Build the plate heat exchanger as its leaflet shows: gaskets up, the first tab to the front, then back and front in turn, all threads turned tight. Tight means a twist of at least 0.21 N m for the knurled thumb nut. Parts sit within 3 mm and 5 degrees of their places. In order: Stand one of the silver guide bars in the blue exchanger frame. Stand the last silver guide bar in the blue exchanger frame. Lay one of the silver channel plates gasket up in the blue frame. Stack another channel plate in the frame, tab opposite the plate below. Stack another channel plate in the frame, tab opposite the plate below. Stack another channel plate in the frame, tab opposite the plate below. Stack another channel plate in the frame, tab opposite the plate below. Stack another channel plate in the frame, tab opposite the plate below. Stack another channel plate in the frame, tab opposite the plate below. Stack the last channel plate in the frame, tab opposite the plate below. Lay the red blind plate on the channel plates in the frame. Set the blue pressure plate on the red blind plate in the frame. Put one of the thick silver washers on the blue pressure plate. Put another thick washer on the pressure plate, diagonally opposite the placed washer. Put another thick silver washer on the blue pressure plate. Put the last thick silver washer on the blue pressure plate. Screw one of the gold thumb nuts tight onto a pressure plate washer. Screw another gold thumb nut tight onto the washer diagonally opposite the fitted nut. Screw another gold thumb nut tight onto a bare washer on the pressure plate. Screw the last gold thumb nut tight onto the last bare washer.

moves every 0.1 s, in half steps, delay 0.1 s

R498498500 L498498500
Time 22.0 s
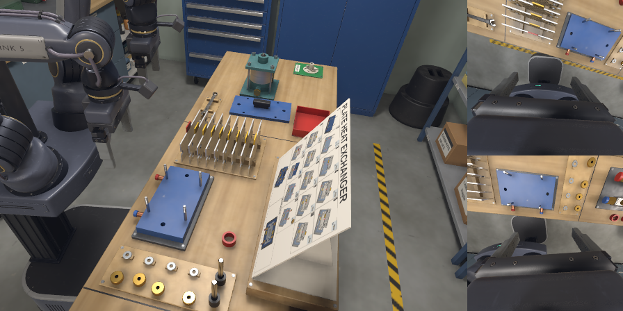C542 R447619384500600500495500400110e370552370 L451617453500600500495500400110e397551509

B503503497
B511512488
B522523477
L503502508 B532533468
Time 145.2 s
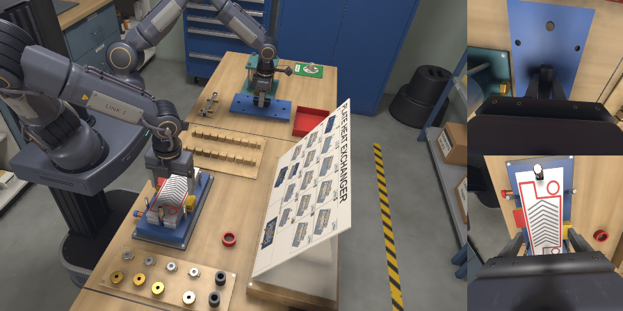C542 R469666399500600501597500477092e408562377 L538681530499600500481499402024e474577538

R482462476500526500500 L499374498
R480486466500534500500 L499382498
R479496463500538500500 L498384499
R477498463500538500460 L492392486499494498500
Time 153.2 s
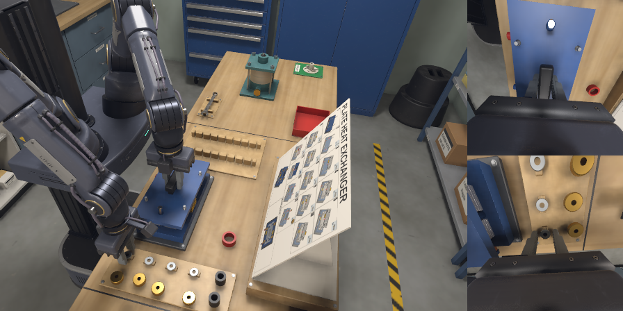C542 R445686358500600501476501403030e400564372 L470668402501600500597500477024e442573466

hold
hold
hold
hold
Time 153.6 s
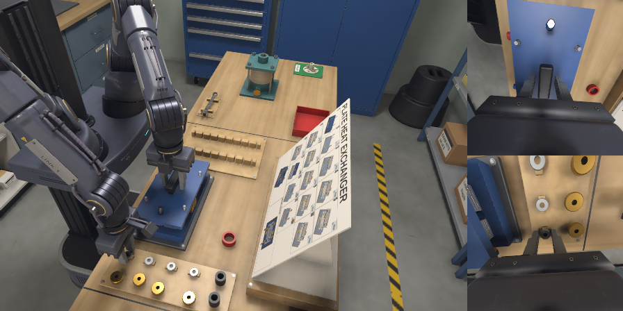C542 R445686359500600500476500403021e401564372 L470667402501600500597499477050e442573466

hold
R500494500 L499498502
R499474502 L499486502
R499450502 L499472502
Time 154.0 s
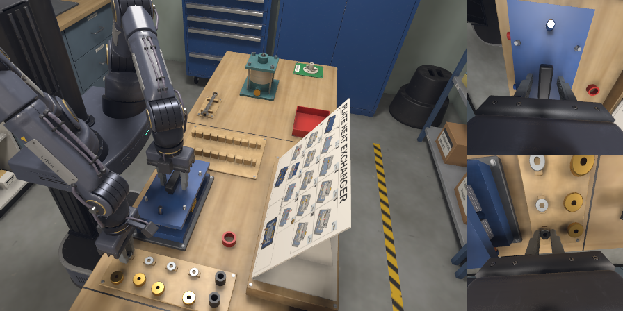C542 R445684358500600500476500403021e400563373 L470667402500600500597500477050e442573466

R499416502 L499456511
R499394504 L501448525
R502398520 L505454553
R508418541 L511464580
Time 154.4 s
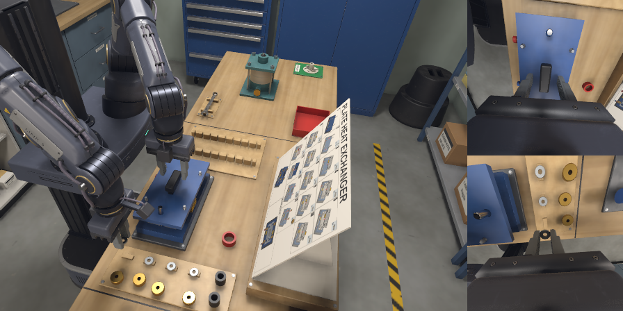C542 R445665360500600500476500403021e390556384 L470657407501600500597500476050e440567472

R515448573 L516474604
R520476594 L516478612
R522494604 L518480618
R522502602 L519478620
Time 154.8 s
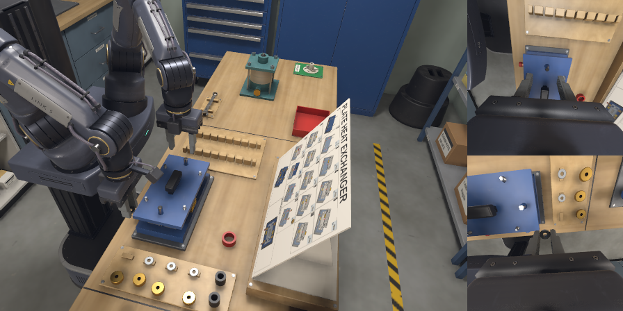C542 R449658375500600499476499403021e387554389 L474653427500600500597500476050e440559485

R517514578 L518478618
R511522551 L516478618
R504526526 L516480618
R501524510 L517480620
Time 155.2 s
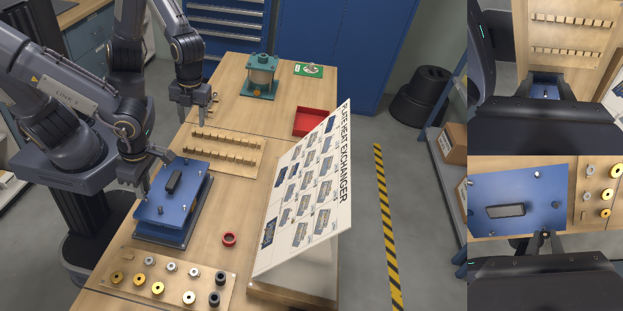C542 R453662389499600500476500403021e391554387 L479649451500600500597500476050e438552505

R499514502 L518478618
R498506501 L518478616
L516480612
L515482600
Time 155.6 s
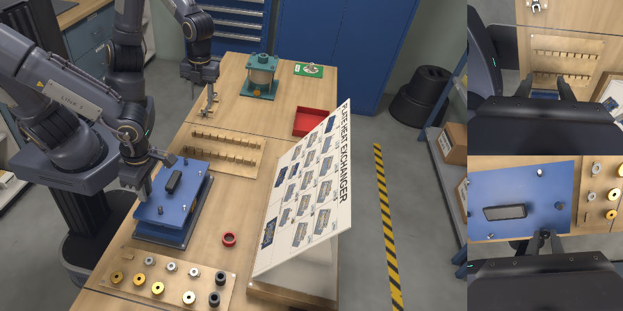C542 R453665390500600500476500403021e394555385 L483645476500600500597500476050e434550523

L510486576
L506492548
L502496522
hold
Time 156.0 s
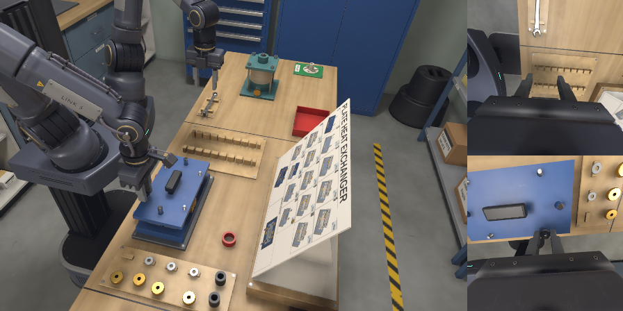C542 R453665390500600500476500403021e394555385 L486642490500600500597500476050e430550534

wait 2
R498498501
hold
R498498499
L499500498
hold
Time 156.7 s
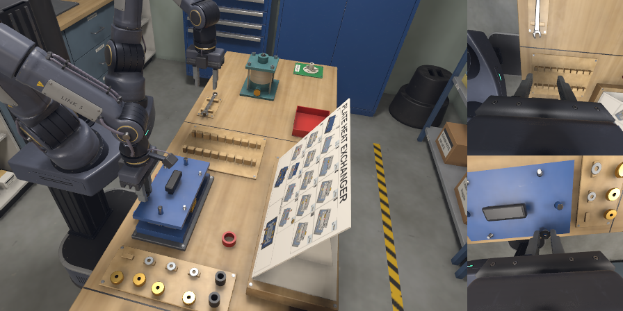C542 R453665389500600500476500403021e394555385 L486642491500600500597500476050e430550534

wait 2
R498500501
R496502501
R496504501
R499508502
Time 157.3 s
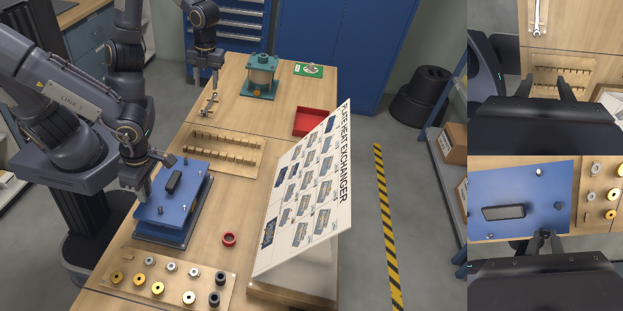C542 R453665389500600500476500403021e394555385 L486642490500600500597500476050e430550534

R499510502
R499510502
R498510501
R498510501
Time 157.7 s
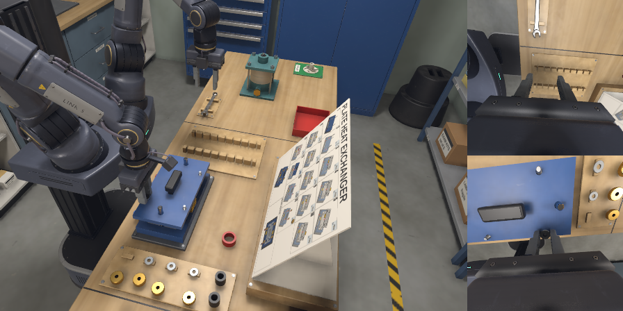C542 R453667389500600500476500403021e395556385 L486642490500600500597500476050e430550534

hold
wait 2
R498500501500500500510
hold
hold
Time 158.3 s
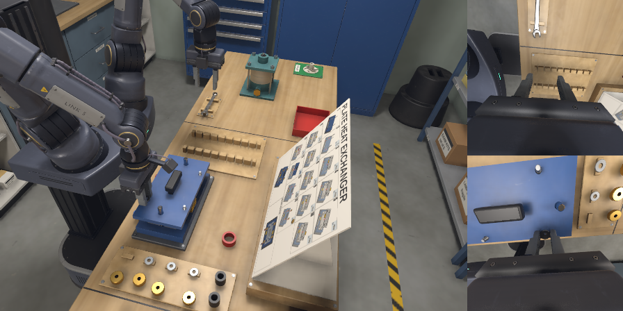C542 R453669389500600500476500403021e396556384 L486642490500600500597500476050e430550534

hold
R499498502
hold
R498492501
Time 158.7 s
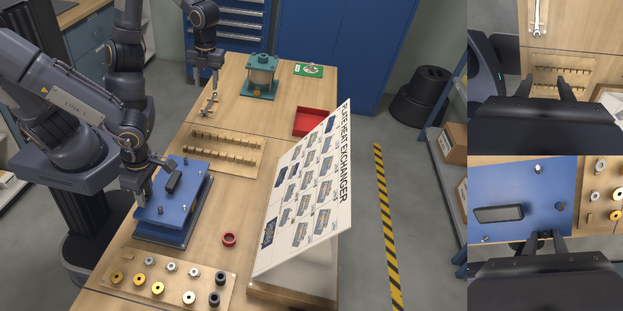C542 R453669389500600500476500403031e396556384 L486642490500600500597500476050e430550534

R498480501
R499466496
R501454489
R505458467
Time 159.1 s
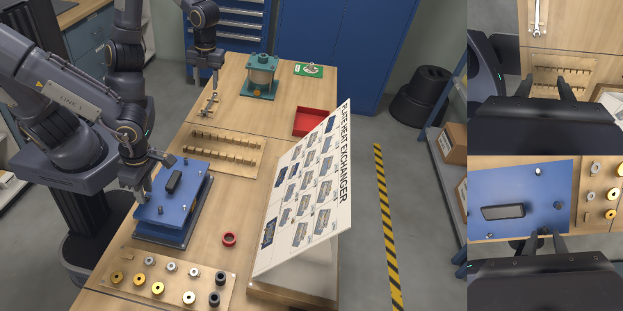C542 R453662388500600500476500403031e392555387 L486642490500600500597500476050e430550534

R513474438
R517488409 L498498501
R520496392
R520506392499500498500e524520462
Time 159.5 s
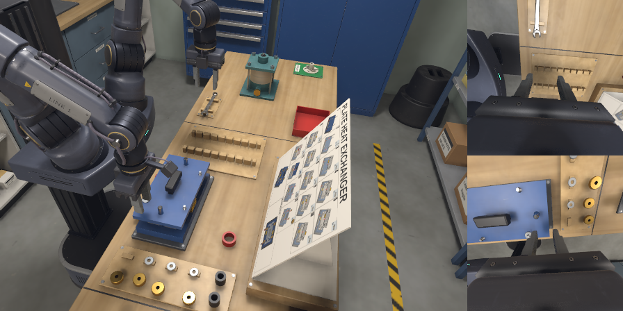C542 R456659371500600500476500403031e393556384 L486642490500600500597500477050e430550534

R518520407
R512544434
R506570463
R502578485
